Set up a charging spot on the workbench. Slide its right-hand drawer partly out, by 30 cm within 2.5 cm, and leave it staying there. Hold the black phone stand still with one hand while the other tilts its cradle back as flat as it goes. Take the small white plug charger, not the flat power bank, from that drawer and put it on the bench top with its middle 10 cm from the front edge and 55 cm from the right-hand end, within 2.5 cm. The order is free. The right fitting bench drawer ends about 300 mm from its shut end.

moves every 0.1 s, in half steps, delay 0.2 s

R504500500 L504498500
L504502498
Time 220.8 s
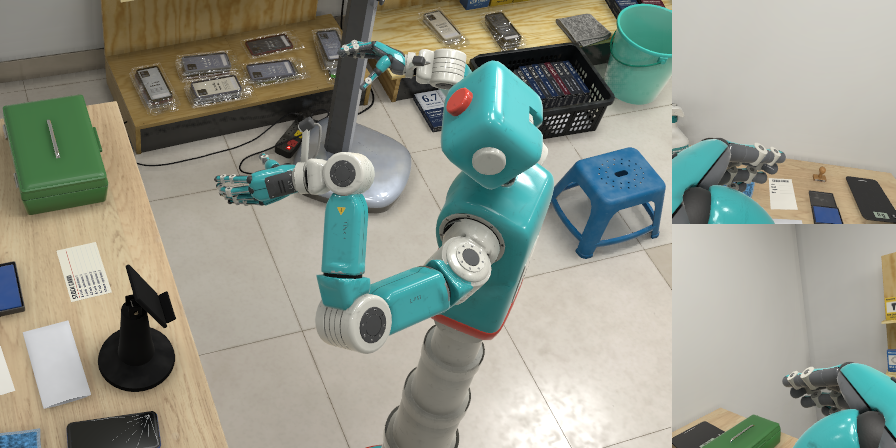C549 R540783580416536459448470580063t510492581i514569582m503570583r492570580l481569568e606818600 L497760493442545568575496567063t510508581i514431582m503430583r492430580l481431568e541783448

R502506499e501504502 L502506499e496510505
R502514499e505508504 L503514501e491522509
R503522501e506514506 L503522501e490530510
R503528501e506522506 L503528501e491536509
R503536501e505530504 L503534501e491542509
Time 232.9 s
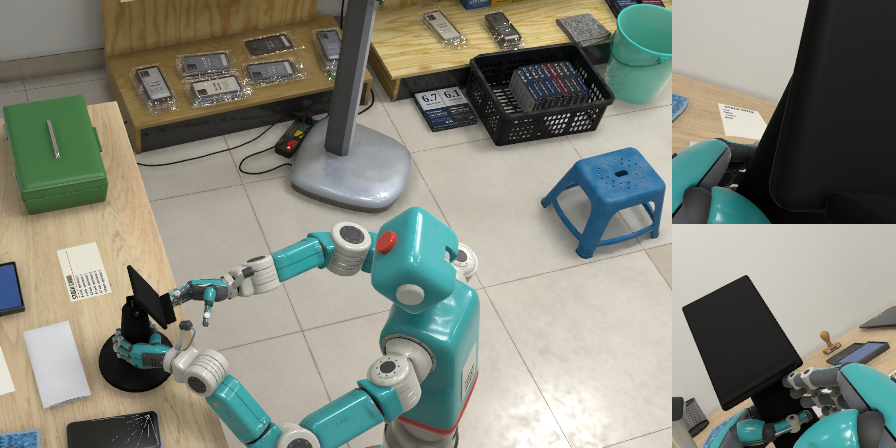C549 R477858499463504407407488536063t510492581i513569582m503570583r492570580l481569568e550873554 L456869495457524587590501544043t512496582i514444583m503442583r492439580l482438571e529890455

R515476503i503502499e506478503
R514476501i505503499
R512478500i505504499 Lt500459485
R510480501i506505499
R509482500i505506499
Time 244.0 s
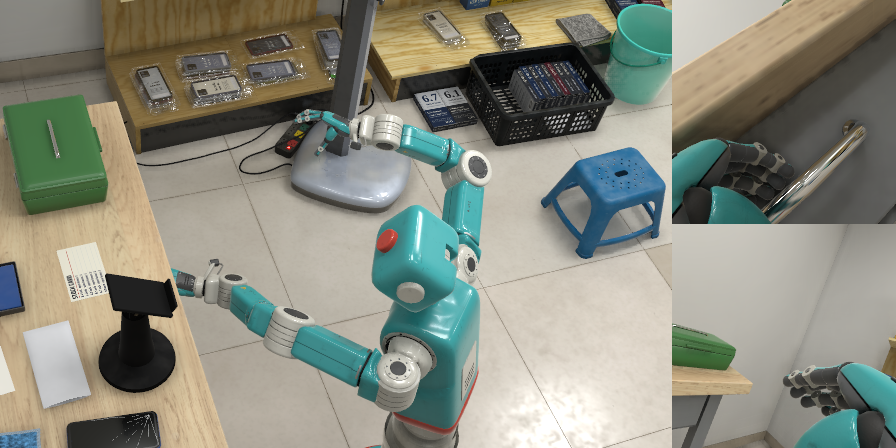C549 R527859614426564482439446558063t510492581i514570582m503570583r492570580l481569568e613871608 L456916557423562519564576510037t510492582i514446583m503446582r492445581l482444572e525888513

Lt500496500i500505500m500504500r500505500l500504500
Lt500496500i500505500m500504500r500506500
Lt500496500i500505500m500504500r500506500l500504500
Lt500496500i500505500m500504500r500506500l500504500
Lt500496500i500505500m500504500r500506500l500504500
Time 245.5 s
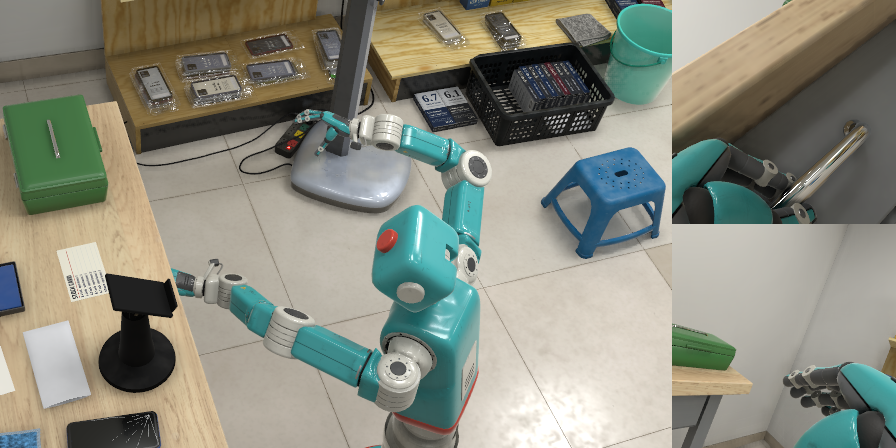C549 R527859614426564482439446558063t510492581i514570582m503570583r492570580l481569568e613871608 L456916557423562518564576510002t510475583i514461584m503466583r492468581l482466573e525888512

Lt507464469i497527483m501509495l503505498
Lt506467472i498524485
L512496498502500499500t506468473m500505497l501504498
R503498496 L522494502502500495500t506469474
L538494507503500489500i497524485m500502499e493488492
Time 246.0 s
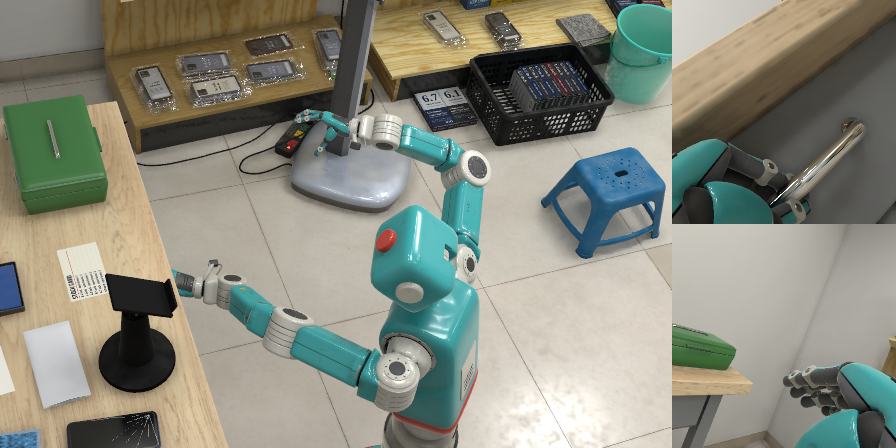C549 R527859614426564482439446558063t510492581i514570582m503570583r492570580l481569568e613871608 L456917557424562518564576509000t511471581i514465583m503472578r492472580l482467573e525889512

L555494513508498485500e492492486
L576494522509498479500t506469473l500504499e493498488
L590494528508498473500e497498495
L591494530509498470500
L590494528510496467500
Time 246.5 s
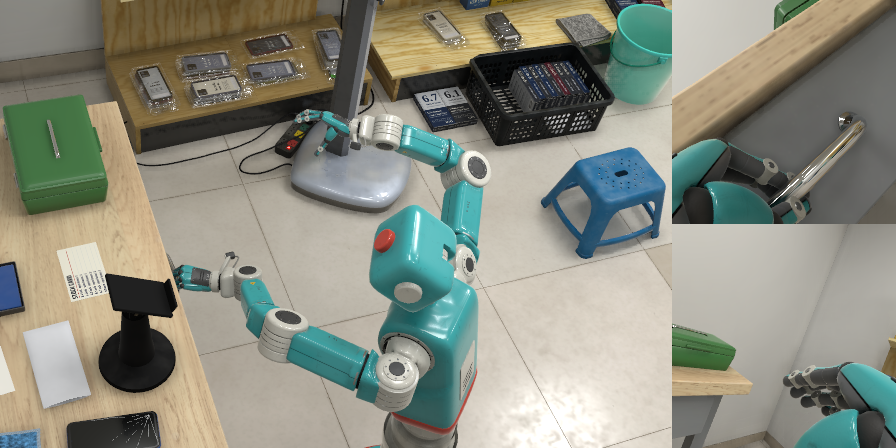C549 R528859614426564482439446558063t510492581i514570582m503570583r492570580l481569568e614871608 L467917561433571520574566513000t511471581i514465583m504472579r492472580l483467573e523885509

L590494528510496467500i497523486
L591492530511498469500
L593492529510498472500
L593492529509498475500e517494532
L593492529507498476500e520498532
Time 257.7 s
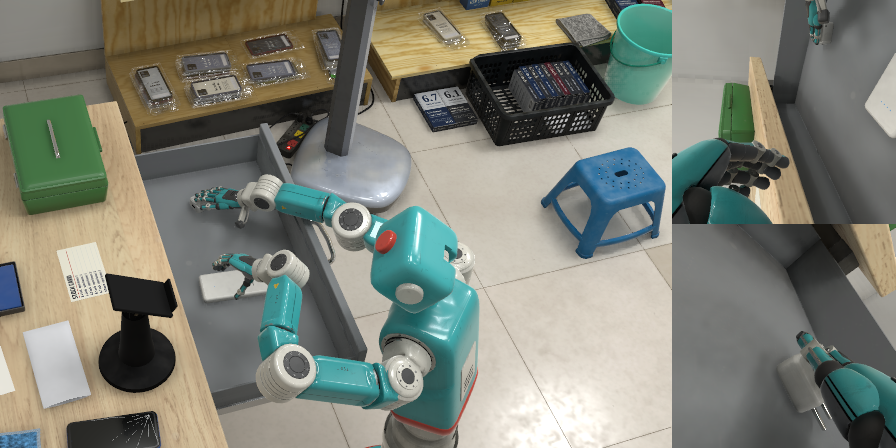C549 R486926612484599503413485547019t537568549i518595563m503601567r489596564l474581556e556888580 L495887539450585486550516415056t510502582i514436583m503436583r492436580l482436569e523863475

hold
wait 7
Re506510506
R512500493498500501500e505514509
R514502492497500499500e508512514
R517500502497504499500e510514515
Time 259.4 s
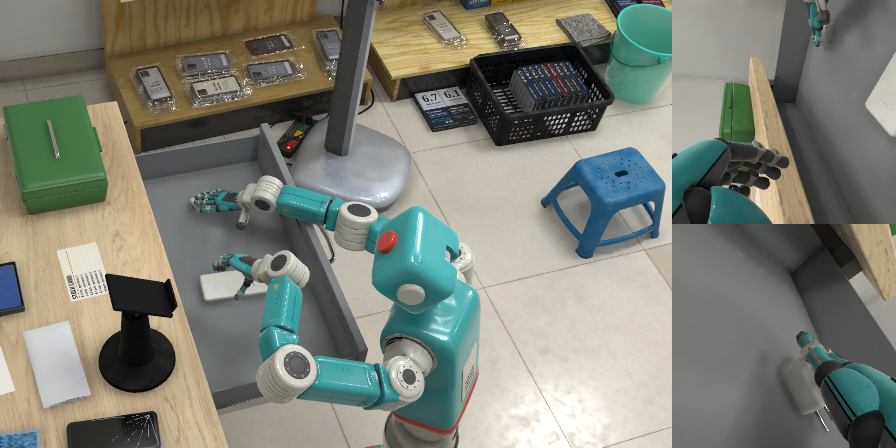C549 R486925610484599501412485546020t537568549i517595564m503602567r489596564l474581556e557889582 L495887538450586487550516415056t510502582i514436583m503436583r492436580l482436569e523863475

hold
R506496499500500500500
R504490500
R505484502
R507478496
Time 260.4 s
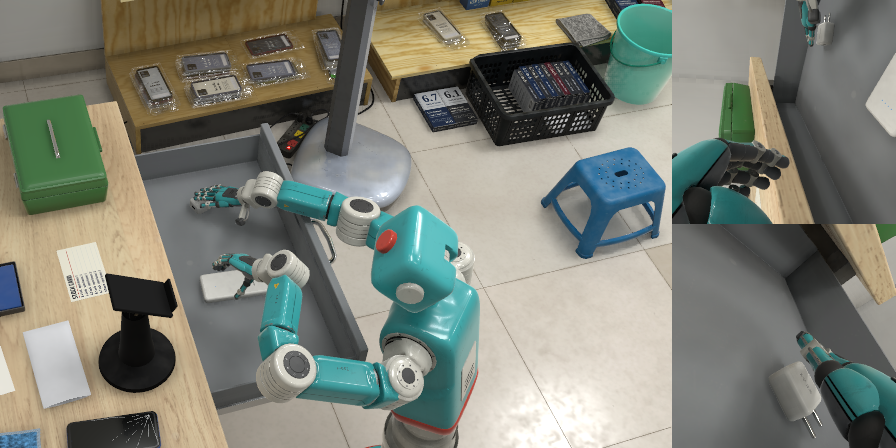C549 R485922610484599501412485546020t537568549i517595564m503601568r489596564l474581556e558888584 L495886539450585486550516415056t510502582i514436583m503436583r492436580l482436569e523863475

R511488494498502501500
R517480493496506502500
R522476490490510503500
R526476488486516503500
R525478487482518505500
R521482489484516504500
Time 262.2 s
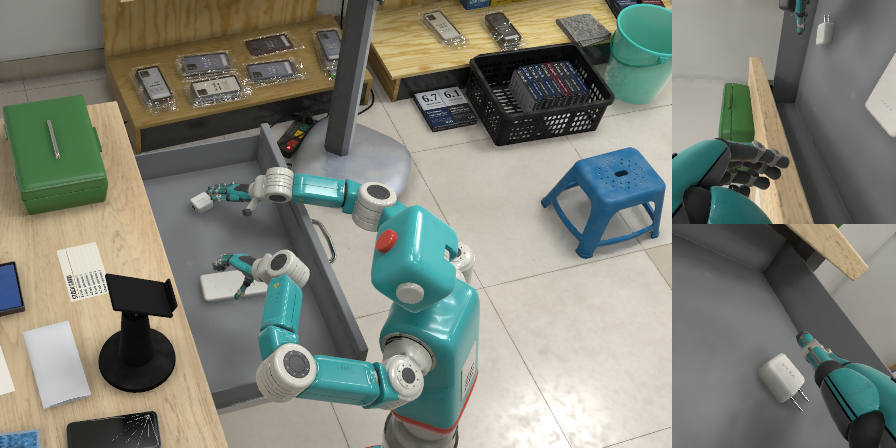C549 R491915607480597489421490561020t537568549i517595564m503601568r489596564l474581556e567887595 L495886539450585486550516415056t510502582i514436583m503436583r492436580l482436569e523863475

hold
Rm500496504
Rm500498502
hold
hold
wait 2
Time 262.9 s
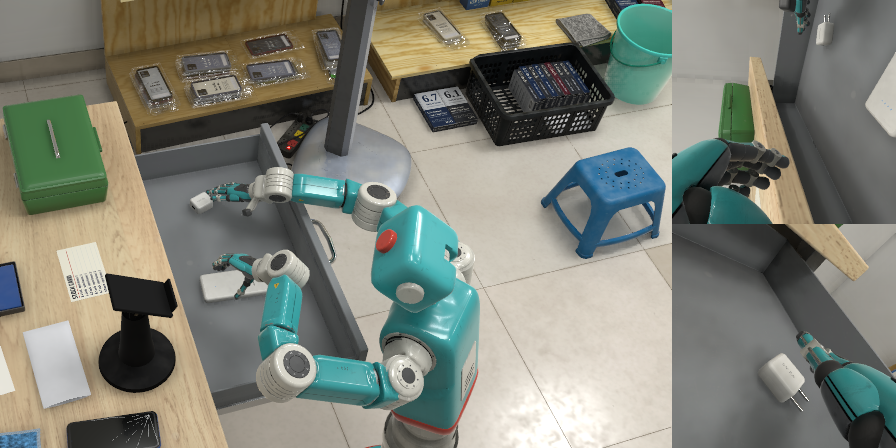C549 R491915607480597489421490561017t537568549i517595564m503596573r489592568l474581556e567887595 L495887539450585486550516415056t510502582i514436583m503436583r492436580l482436569e523863475

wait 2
Re494486497
Re496470497
Re498466496
Re494472494
Re491474491
Re492474489
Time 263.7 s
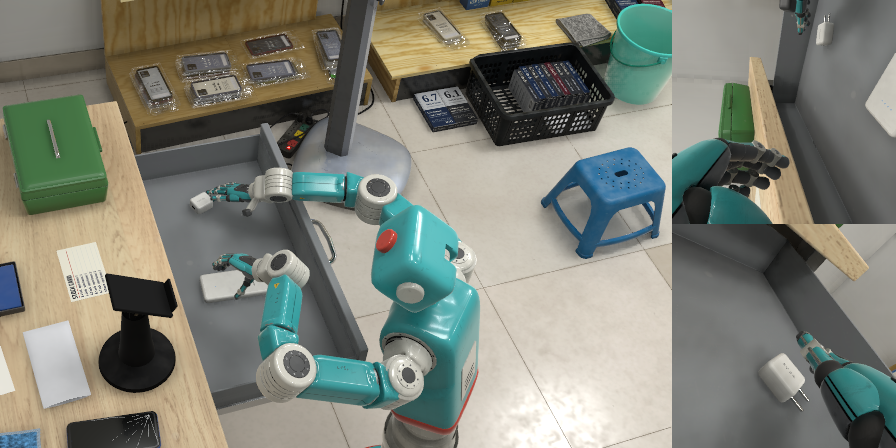C549 R491915607480597489421490561017t537568549i517595564m503596573r489592568l474581556e567882595 L495887539450585486550516415056t510502582i514436583m503436583r492436580l482436569e523863475

Re491474487
Re486478483
Re488480482 Le497504504
Re486476478
Re485482481
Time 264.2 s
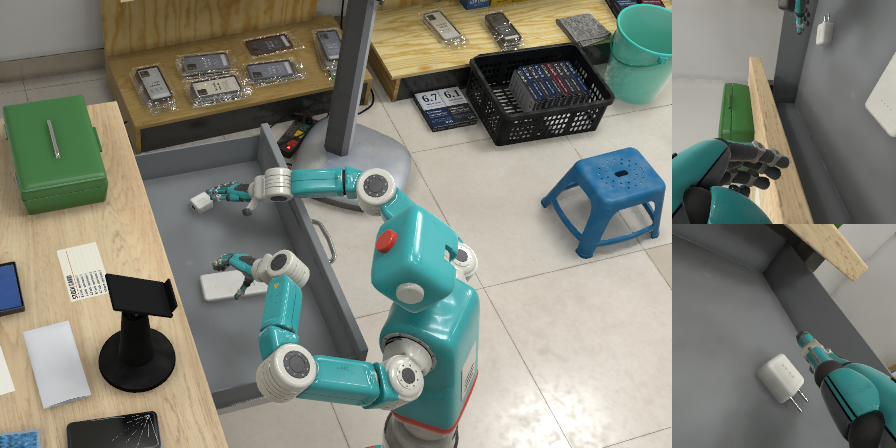C549 R491915607480597489421490561017t537568549i517595564m503596573r489592568l474581556e566875594 L495887539450585486550516415056t510502582i514436583m503436583r492436580l482436569e523863475

hold
hold
hold
hold
R503502496
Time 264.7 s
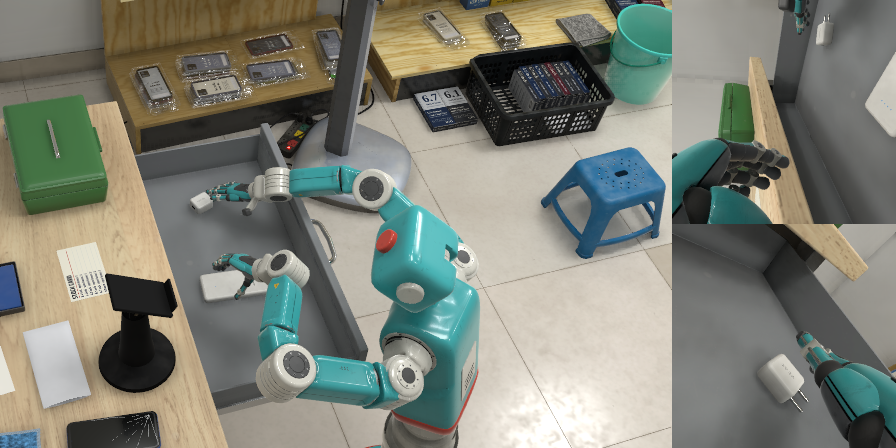C549 R491915607480597489421490561017t537568549i517595564m503596573r489592568l474581556e565870591 L495887539450585486550516415056t510502582i514436583m503436583r492436580l482436569e523863475

R499506498499502503500
R493512499498502505500
R488516500497504506500
R487520500495506507500
R488522500495506507500
R494520501e489542488
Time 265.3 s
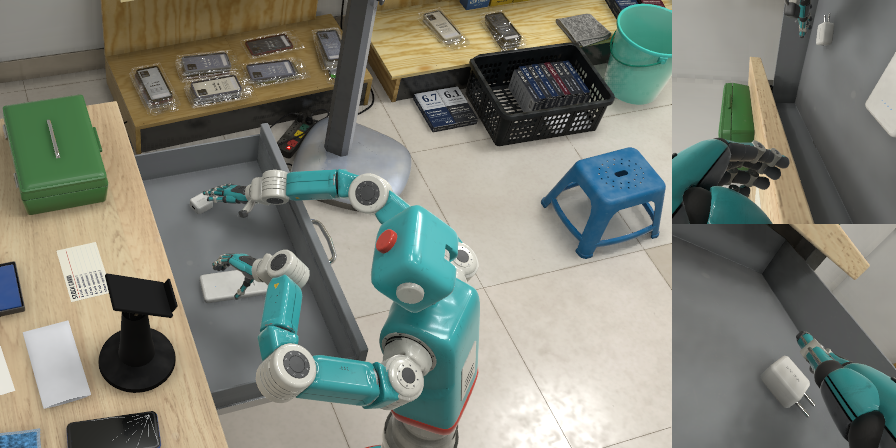C549 R488918608477597488423489563017t537568549i517595564m503596573r489592568l474581556e563874589 L495887539450585486550516415056t510502582i514436583m503436583r492436580l482436569e523863475

R499516498499502503500e491536491
R502512499
R505508497
R507506496
R507504496
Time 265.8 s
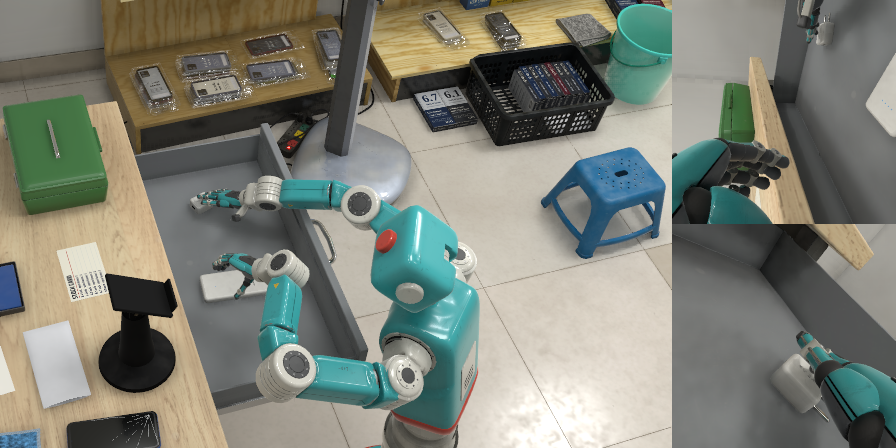C549 R485923608473595487425488565017t537568549i517595564m503596573r489592568l474581556e560882587 L495886539450585486550516415056t510502582i514436583m503436583r492436580l482436569e523863475

hold
hold
Rr501500501
Rm499499500
Rm499498501r501499502
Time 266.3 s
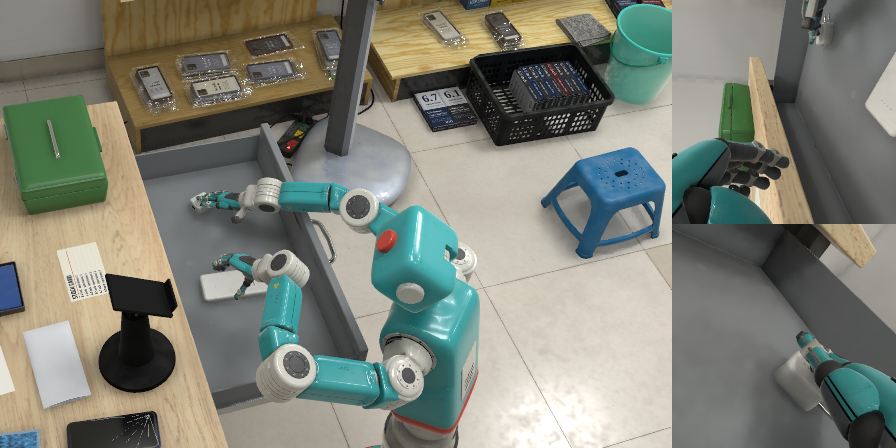C549 R485924608473595487425487565017t537568549i517595564m503596572r489592568l474581556e559883587 L495887539450585486550516415056t510502582i514436583m503436583r492436580l482436569e523863475

Rr500497502
Rm499498502r499501498
Rr498504494
R509500495r498502496
R510500493497500499500r500499500
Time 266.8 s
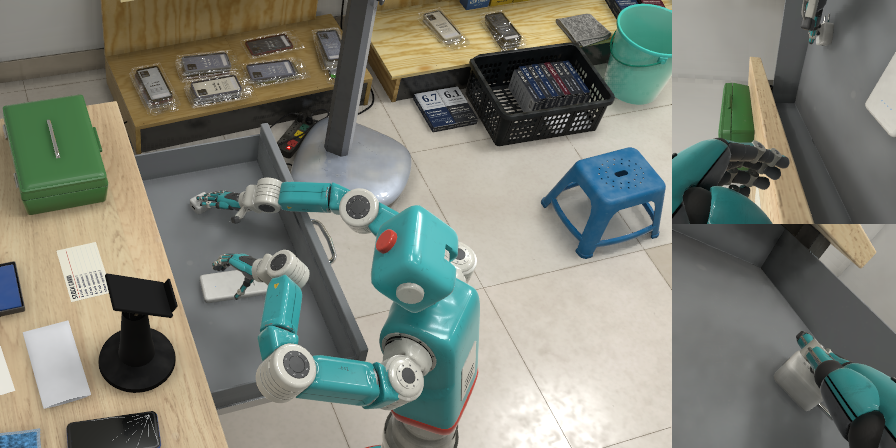C549 R485924608473595487425487565017t537568549i517595564m503596572r489593567l474581556e559883587 L495887539450585486550516415056t510502582i514436583m503436583r492436580l482436569e523863475

R510498490496500497500m500498502r501497503
R509498484496502497500m500498503r501498503
R511498478495502496500m500497504
R513496474495502496500m500495505r500499503
R517496473495502496500m500494505r501497504
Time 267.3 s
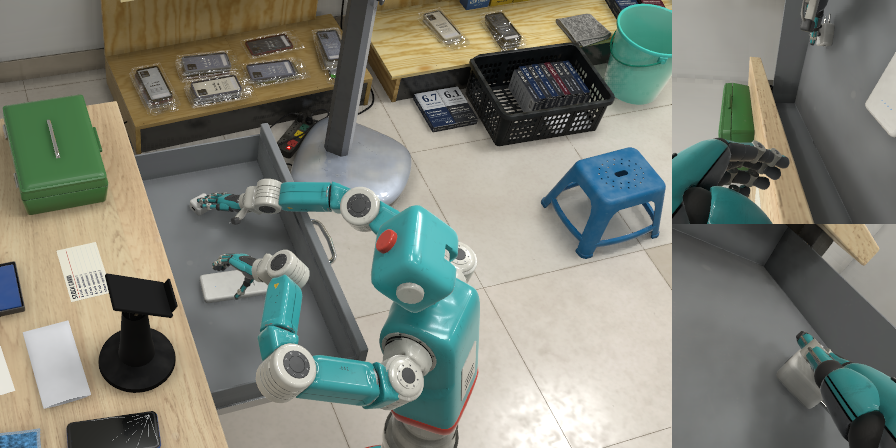C549 R485924606474595485426490566018t537568549i517595564m503598571r489593566l474581556e560882587 L495887539450585486550516415056t510502582i514436583m503436583r492436580l482436569e523863475

R519496472495504496500m500499500r501495505e507490510
R520498471495504496500m499503496r500494505
R517498477495502496500m499503495
R513498482m498501497r498494504
Rm500498502
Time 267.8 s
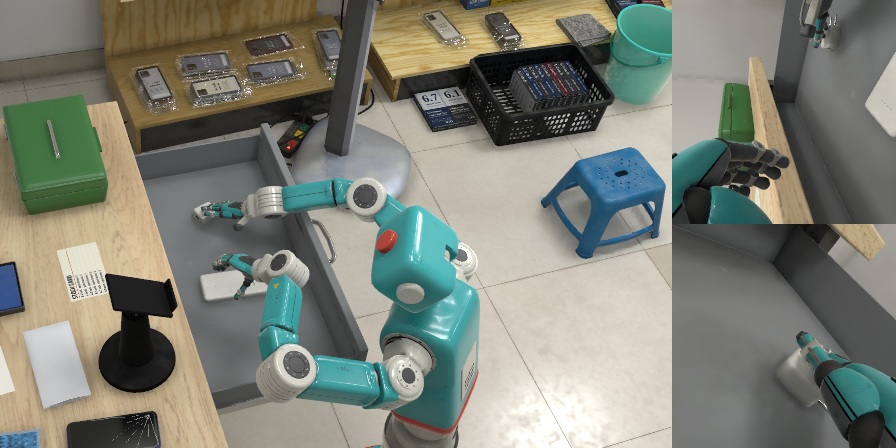C549 R488923600477596483427495568018t537568549i517595564m503598570r490592568l474581556e562877589 L495887539450585486550516415056t510502582i514436583m503436583r492436580l482436569e523863475

Rm500497504r497495503
Rr497496503
Rr497497503
Rm501498502r497498503
R507500496497502499500m501497503r498498502e500510500
R509500491497504499500m501496503r498498502e499512503
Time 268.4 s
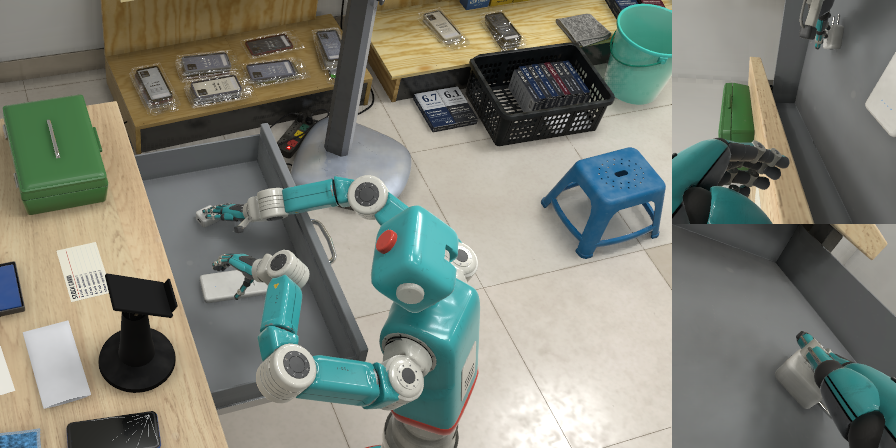C549 R489923599478596482427496568017t537568549i517595564m502597571r489591568l474581556e563875590 L495887539450585486550516415056t510502582i514436583m503436583r492436580l482436569e523863475

R513502482498508496500m501495504r499498502e501508502
R515500469498512496500
R517498459496514497500m500495504r500497502
R518498454495516496500m499495504r501497502
R521500450495518496500m498496503r501497502
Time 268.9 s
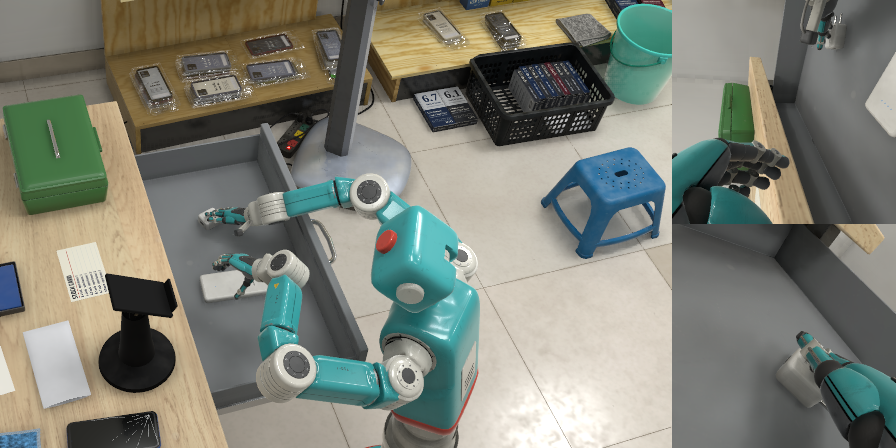C549 R490923595478596483431497572017t537568549i517595564m504596572r488593568l474581556e563875591 L495887539450585486550516415056t510502582i514436583m503436583r492436580l482436569e523863475

R521500447495518496500m497497502
R523498446495520496500m496497502r500498501
R521500447495520496500m496498502r499499501
R520500453495518496500r499500501
R517500456496516497500
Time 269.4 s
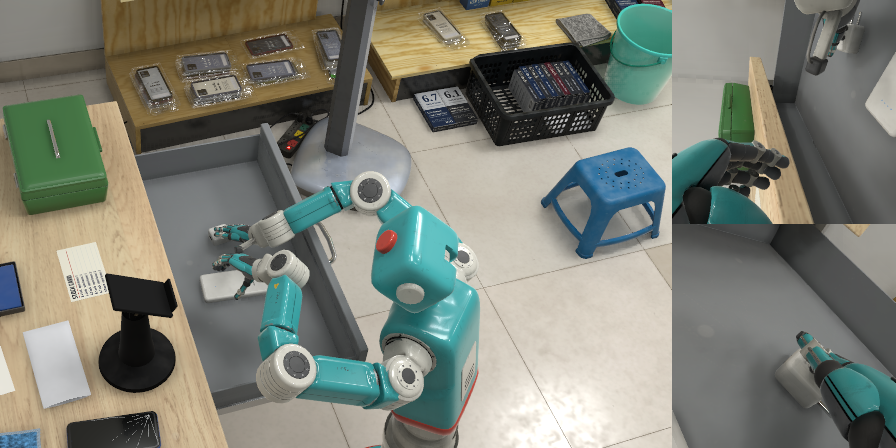C549 R495922583478596484443501582017t537568549i517595564m503596572r489591568l474581556e562870588 L495887539450585486550516415056t510502582i514436583m503436583r492436580l482436569e523863475

R513498466496512497500m499496503
R510498476497508499500m501495504r501498502
R507490487m502494505
R507476496m503494504r502498501
R510458506498498501500m502497502r501499500
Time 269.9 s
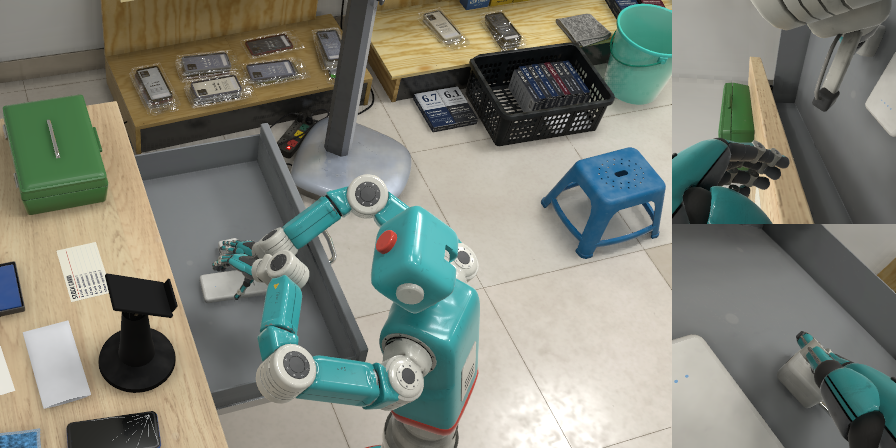C549 R498921573477596485454503589017t537568549i517595564m502596572r488592568l474581556e560868583 L495887539450585486550516415056t510502582i514436583m503436583r492436580l482436569e523863475

R516438516497492504500m500503498r500501499
R522422529498486508500m499505497
R530412538497480511500m499504497
R539418547493480513500
R553436555491482516500
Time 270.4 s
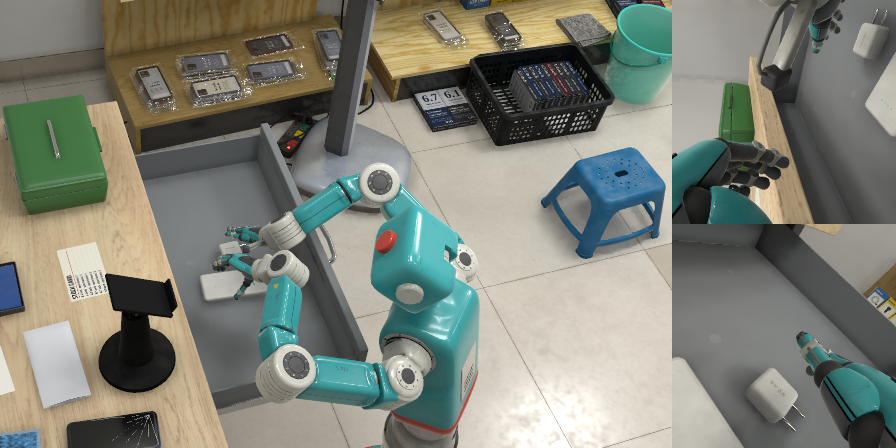C549 R500909576475595482450503586016t537568549i517595564m504594574r490592569l474581556e566861588 L495887539450585486550516415056t510502582i514436583m503436583r492436580l482436569e523863475

R566456567487486518500
R576474573484490520500e607526558
R582486576482492521500
R583492578481492519500
R575496584485494515500
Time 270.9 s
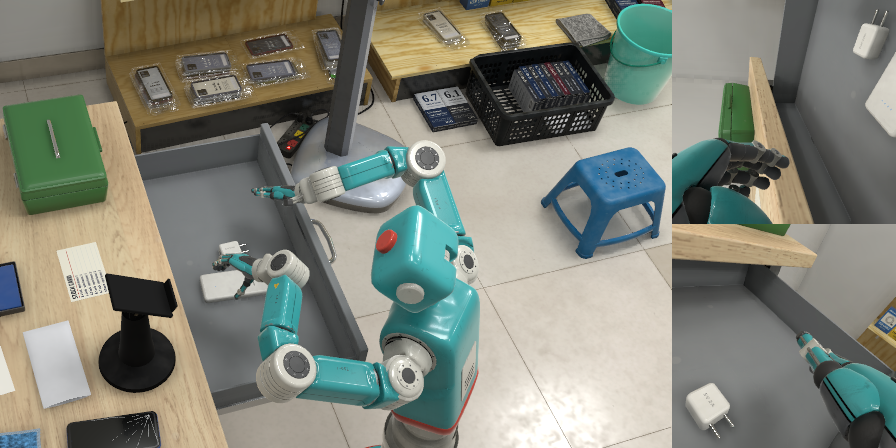C549 R514894591465588469437502578017t537568549i517595564m503596573r489592568l474581556e591861603 L495886539450585486550516415056t510502582i514436583m503436583r492436580l482436569e523863475

R565502590491496512500
R555512589
R544524585
R531538570500500500500
R517552548
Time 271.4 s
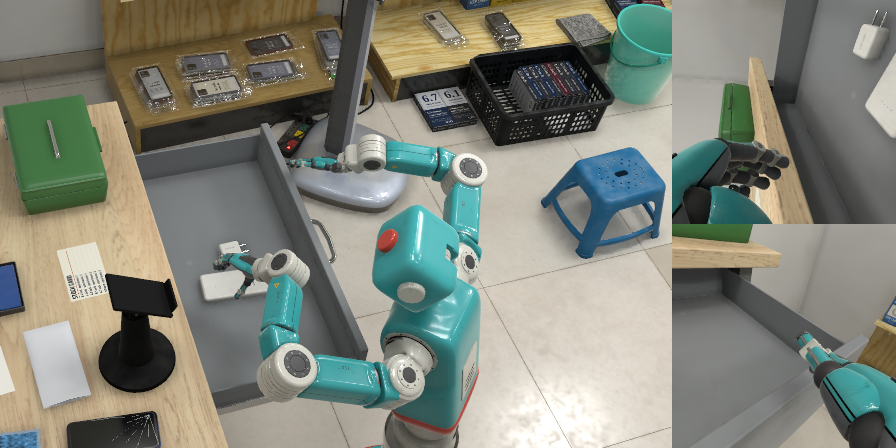C549 R532894614455579458433502574017t537568549i517595564m503596573r489592568l474581556e613875608 L495886539450585486550516415056t510502582i514436583m503436583r492436580l482436569e523863475

R508554527
R502542512
R500526504
hold
hold
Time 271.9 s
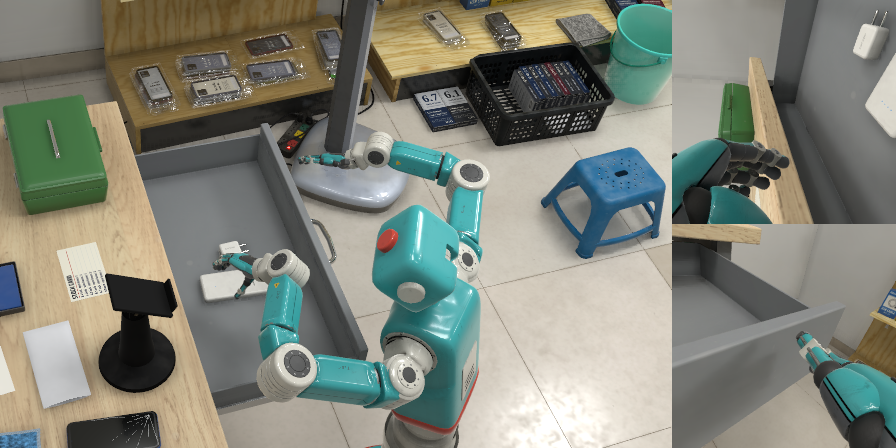C549 R537906626455579457433502574017t537568549i517595564m503596573r489592568l474581556e615879609 L495887539450585486550516415056t510502582i514436583m503436583r492436580l482436569e523863475

R503498496
hold
L502500499t500499500i500501500
L502506512500502500500t499500500l500502501
L503516530
L503530555500504500500
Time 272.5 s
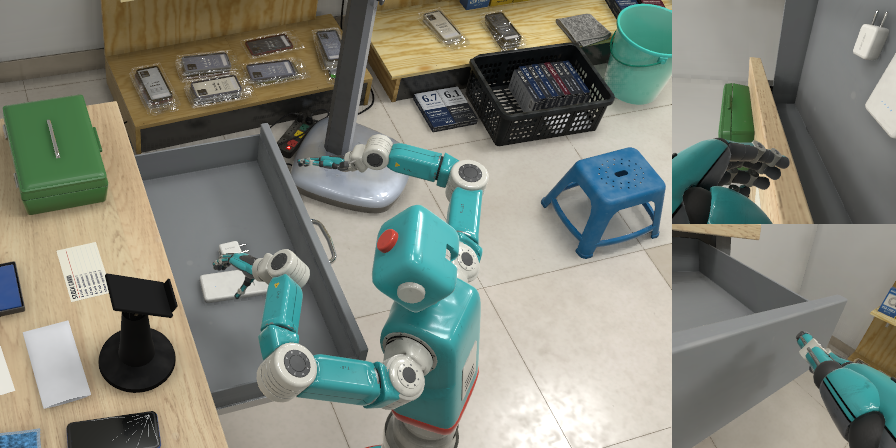C549 R537907626456579457433502574017t537568549i517595564m503596573r489592568l474581556e615880609 L495887540450585486550516415055t510501582i514437583m503436583r492436580l482436569e523863475

L505544577500506500500
L506552590500508500500
L504554596502510499500t501500500
L505552597503510501500e509532595
L505552597501508502500e520532600
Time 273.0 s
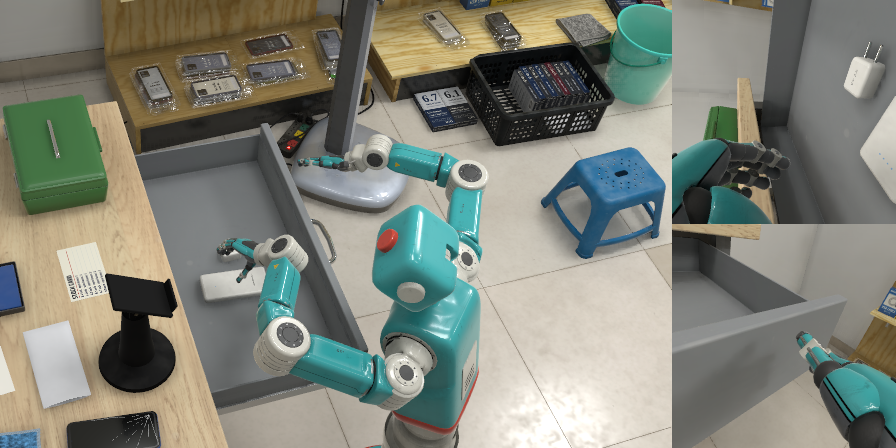C549 R537907627456579457433503574017t537568549i517595564m503596573r489592568l474581556e615880609 L495897558449585488546515412055t509502582i514437583m503436583r492436580l482438570e521866490

L506552595501508502500
L505548588500508500500
L504538571500508500500e539554572
L503526548e536548553
L503514521
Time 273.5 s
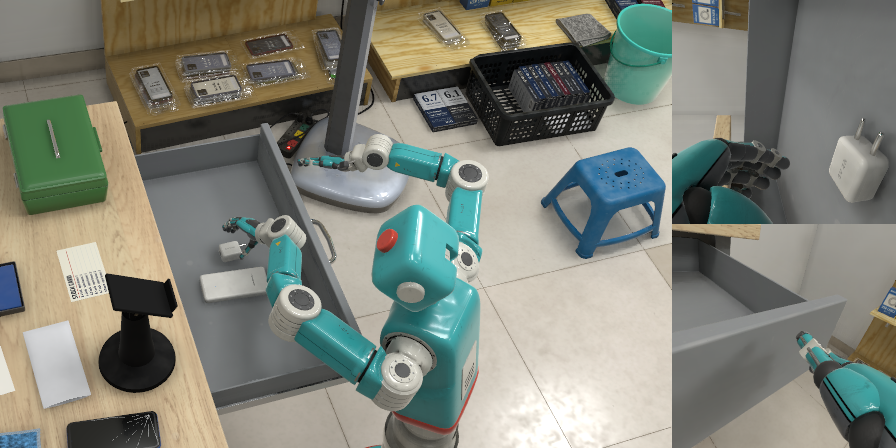C549 R537907627456579457433502574017t537568549i517595564m503596573r489592568l474581556e615880609 L496911584449585492539515409055t510502582i514437583m503436583r492436580l482438570e526876514

hold
hold
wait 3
L502498492
hold
hold
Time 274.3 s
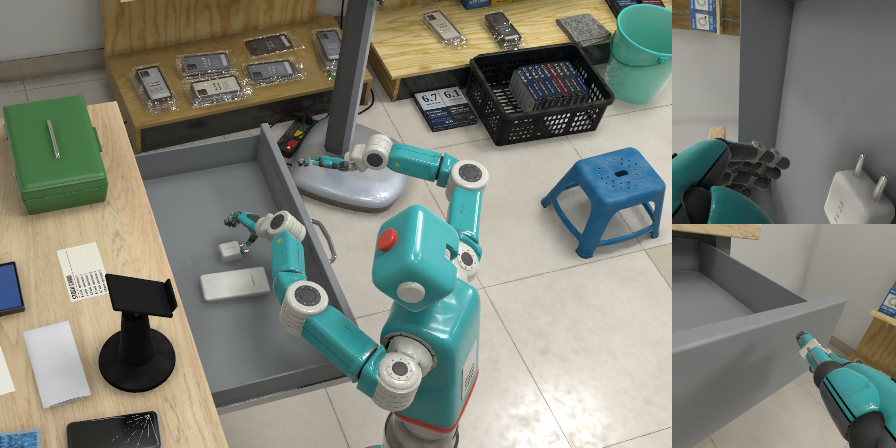C549 R537907627456579457433502574017t537568549i517595564m503596573r489592568l474581556e615880609 L496913589448585493538515409055t510502582i514437583m503436583r492436580l482438570e531881521

hold
L502504495502500499500
L499512494
L494522494501502497500e503526505
L493530495503502496500
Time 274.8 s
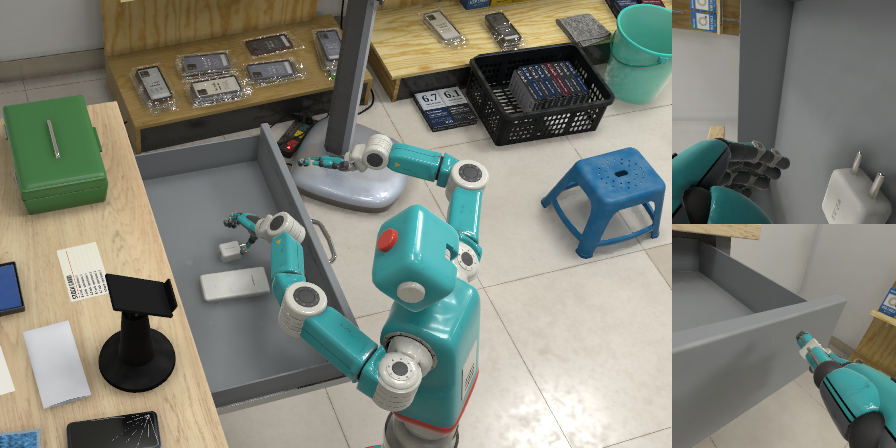C549 R537907627456579457433502574017t537568549i517595564m503596573r489592568l474581556e615880609 L496914588449586494538516409055t510502582i514437583m503436583r492436580l482438570e530882521

L492534493503500496500
L492532493503500496500
L494526494
L499516494501502497500
L502508495
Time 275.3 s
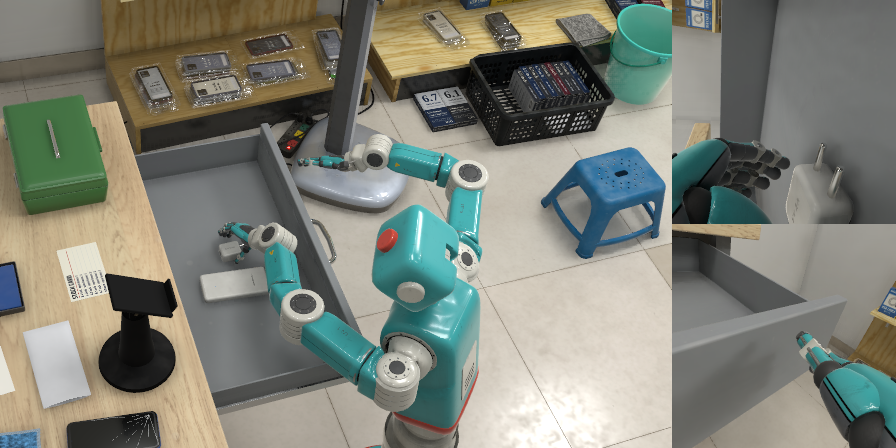C549 R537907627456579457433502574017t537568549i517595564m503596573r489592568l474581556e615880609 L494922588451587495537516409055t510502582i514437583m503436583r492436580l482438570e530887521

hold
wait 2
Lt500496500i500505500m500505500r500505500l500510502
hold
Lt500496500i500505500m500505500r500505500
Lt500496500i500505500m500505500r500505500l500505500
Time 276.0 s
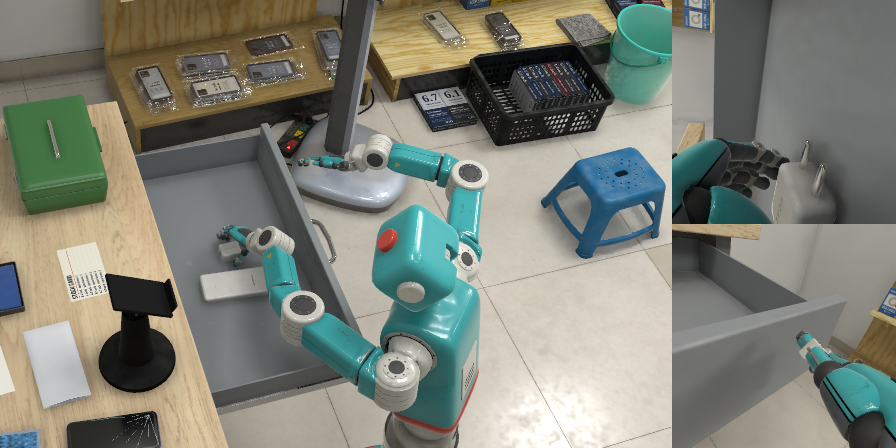C549 R537907627456579457433502574017t537568549i517595564m503596573r489592568l474581556e615880609 L493924588452588496537516408053t510501582i514438583m503437583r492437580l482440571e531889521

Lt500496500i500505500m500505500r500505500l500504500
Lt500496500i500505500m500505500r500505500l500504500
Lt500496500i500505500m500505500r500505500l500504500
Lt500496500i500505500m500505500r500505500l500504500
Lt500496500i500505500m500505500r500505500l500505500
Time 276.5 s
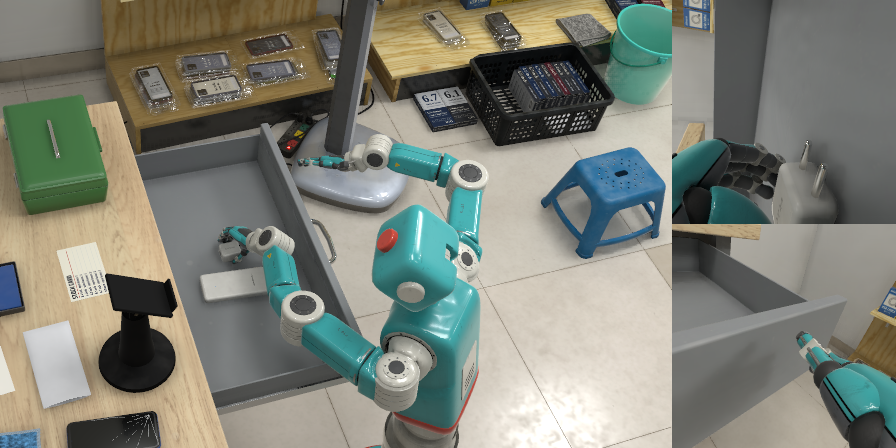C549 R537907627456579457433502574017t537568549i517595564m503596573r489592568l474581556e615880609 L493924588452588496537516408039t510494582i514447583m503445583r492445580l482451572e531889521

Lt500501500i500500499m500505500r500505500l500505500
Lt500491499i500504499m500502499r500505500l500499500
Lt501479496i500508498m500503498r500501500
Lt502471492i500513497m500504498r500502500
Lt502473493m500505499r500503499
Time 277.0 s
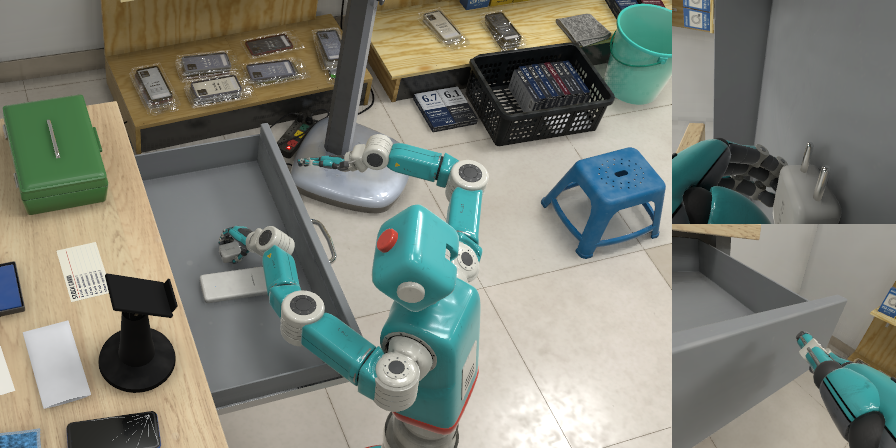C549 R537907627456579457433502574017t537568549i517595564m503596573r489592568l474581556e615880609 L493924588452588496537516408034t510495582i514450582m503450583r492451580l481457572e531889521

L504492495i499515496m500508498l500501500
L505480497t501474493m500509498
L507462496
L511444496m500508498
L511442496
